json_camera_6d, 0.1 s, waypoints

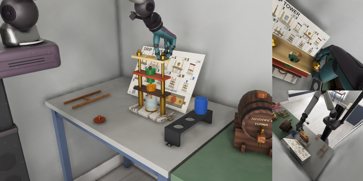R 115 -150 1024, 4 94 34, 76 -25 60, 31, tips 15 24 124, 23 70 125, 6 70 125, -10 40 66, -21 39 60. Base. Camera 526, -4 -93 -36
{"arm": {"position": [0.115, -0.150, 1.024], "rotation": [-0.650, -0.238, 0.721, 0.759, -0.251, 0.601], "gripper": 0.031, "thumb": [0.015, 0.024, 0.124], "index": [0.023, 0.070, 0.125], "middle": [0.006, 0.070, 0.125], "ring": [-0.010, 0.040, 0.066], "little": [-0.021, 0.039, 0.060]}, "base": [0.000, 0.000, 0.000]}

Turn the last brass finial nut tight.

{"arm": {"position": [0.116, -0.151, 1.023], "rotation": [-0.691, -0.233, 0.684, 0.722, -0.267, 0.638], "gripper": 0.032, "thumb": [0.016, 0.024, 0.124], "index": [0.024, 0.070, 0.125], "middle": [0.006, 0.070, 0.126], "ring": [-0.010, 0.040, 0.066], "little": [-0.021, 0.039, 0.059]}, "base": [0.000, 0.000, 0.000]}
